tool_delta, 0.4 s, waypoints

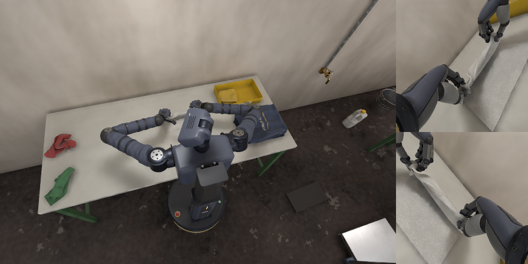R 22 1303 943, -14 98 15, -66 -20 73, 3, tips 16 42 122, 21 60 125, 4 59 124, -12 55 122, -28 57 109. L -165 1297 864, 4 98 20, -20 20 -96, 3, tips 16 -41 123, 21 -59 125, 4 -59 126, -13 -53 122, -28 -55 109. Base. Camera 2170, 4 87 50, 100 -5 0

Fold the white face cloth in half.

R510472519491500500497t501509497i499490497m500499500l500500500 L517533523510500500498t501488495i500509497m500505498r500500500 B500500500
